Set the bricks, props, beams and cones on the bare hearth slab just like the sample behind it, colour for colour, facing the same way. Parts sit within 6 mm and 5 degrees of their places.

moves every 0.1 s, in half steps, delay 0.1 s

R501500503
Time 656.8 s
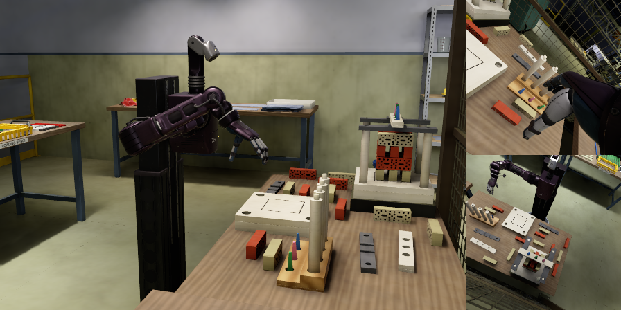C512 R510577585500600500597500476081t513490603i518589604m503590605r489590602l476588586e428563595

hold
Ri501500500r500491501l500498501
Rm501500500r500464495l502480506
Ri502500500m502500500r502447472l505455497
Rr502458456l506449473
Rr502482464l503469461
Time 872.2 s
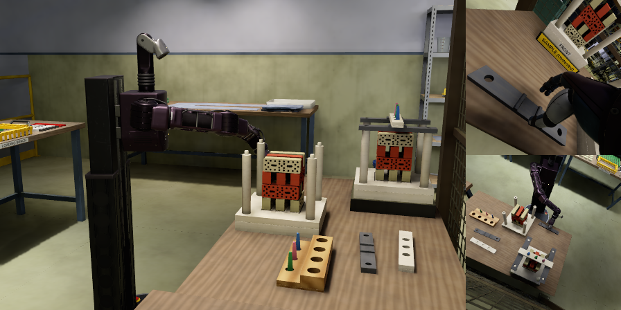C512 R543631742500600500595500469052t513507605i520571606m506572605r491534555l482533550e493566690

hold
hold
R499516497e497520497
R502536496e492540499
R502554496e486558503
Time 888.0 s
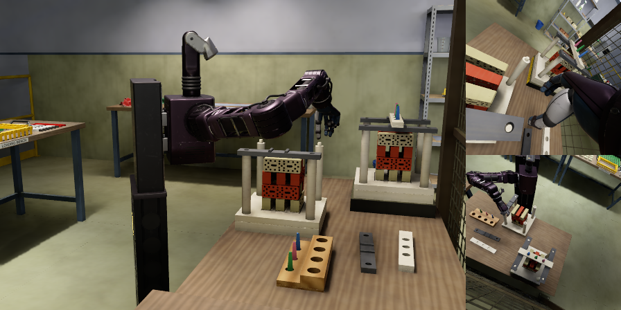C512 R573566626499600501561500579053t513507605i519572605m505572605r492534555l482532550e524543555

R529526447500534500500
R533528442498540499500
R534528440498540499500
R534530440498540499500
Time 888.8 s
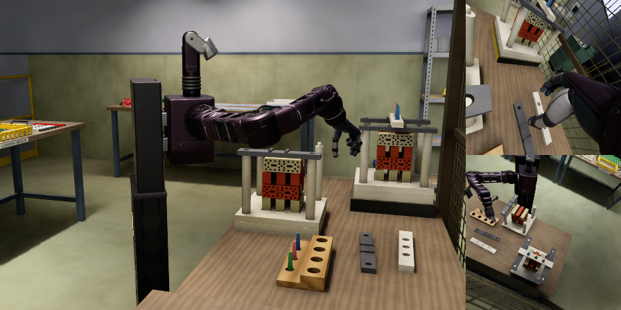C512 R586577603499600501592500540053t513507605i519572605m505572605r492534555l482532550e517549550

R534530440498538499500
R534534440498540499500
R533540442498540499500
R532552444498540499500
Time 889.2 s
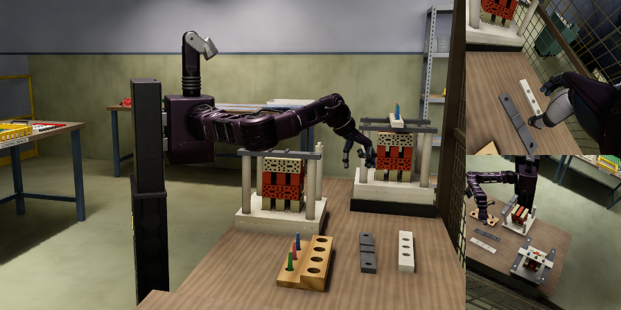C512 R592583591499600500599501514053t513507605i519572605m505572605r492534555l482532550e516551549

R530568450499540497500
R523588460499534497500
R519602471500528500500e507514505
R509614484500520500500e513516505
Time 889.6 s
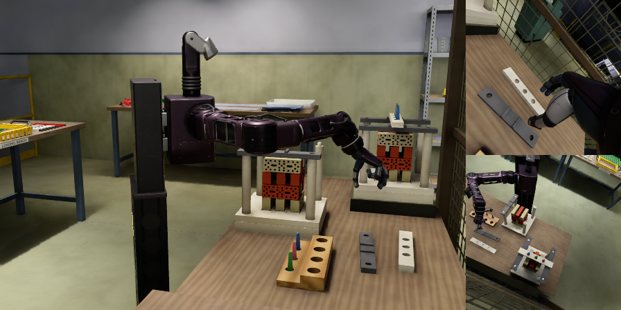C512 R598598582500600500600500490053t513507605i519572605m505572605r492534555l482532550e516553549

R504616495500516500500e516518509
R498614504498512499500e519524512
R497606503498510499500e521522513
R497584503499506497500
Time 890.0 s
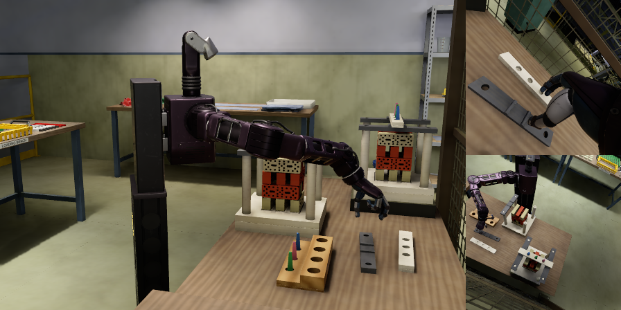C512 R599620581499600500598501479053t513507605i519572605m505572605r492534555l482532550e520557551

R499560502501506498500
R499532502
hold
hold
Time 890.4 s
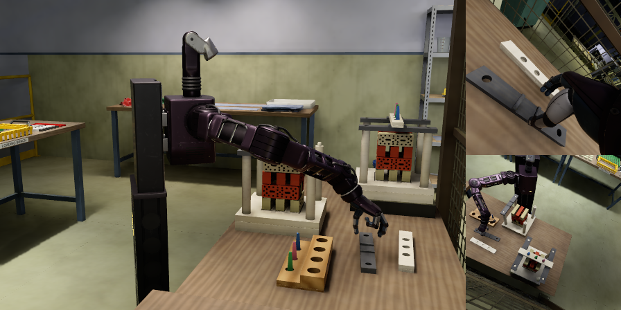C512 R599631581500600500597500476053t513507605i519572605m505572605r492534555l482532550e523560553

hold
hold
R499518502
R499538502
R499556502
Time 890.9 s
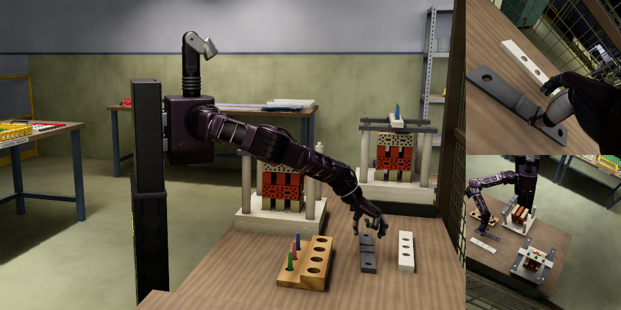C512 R599633581500600500597500476053t513507605i519572605m505572605r492534555l482532550e523560553

R499558502
R499548502
R497536501
R499518502
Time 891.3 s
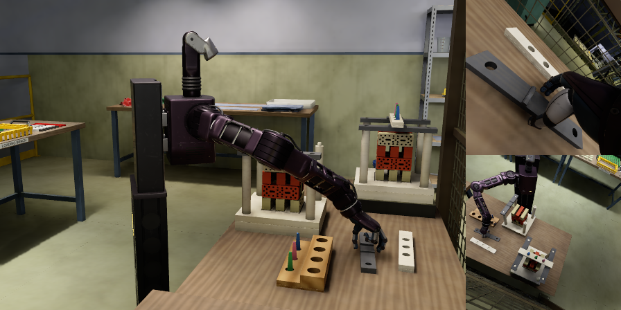C512 R599643581500600500597500476053t513507605i519572605m505572605r492534555l482532550e526564556

hold
hold
hold
Rt500511500i501487501m500488500
R497498501
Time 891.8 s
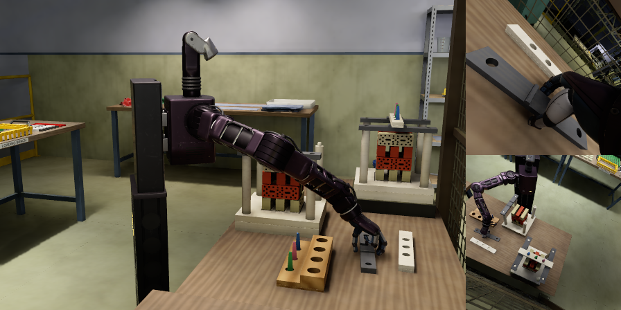C512 R599645581500600500597500476052t513507605i519571605m505571605r492534555l482532550e526565556

Rt500511500i500489500m500489500
Rt500500499i499497499m500499499
Rt500510498i499493498m500495498r500500499l500500499
Rt501521495i499488497m500490496r500500497l500500498
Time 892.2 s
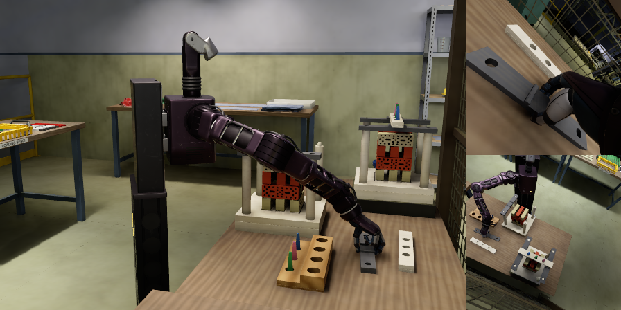C512 R599645581500600500597500476037t513513605i520563606m505563606r492534555l482532550e526565556

Rt502527493i498486497m500487496l501500498
Ri498486497r500500497l501501498
R499486502500498500500t502527492i498484496m499486496l501501498
R497462503500496500500r500500498l500500498
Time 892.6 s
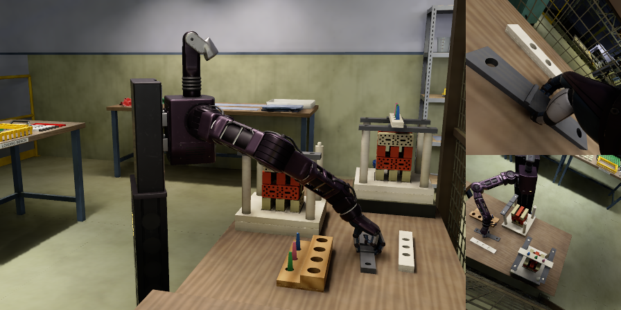C512 R599645581500600500597500476035t513515604i520562605m506562605r492534552l483533547e526565556

R499430502500494500500r499500498l500500498
R498400504500490500500
R498380504500488500500r500500498l500500498
R496372505500486500500
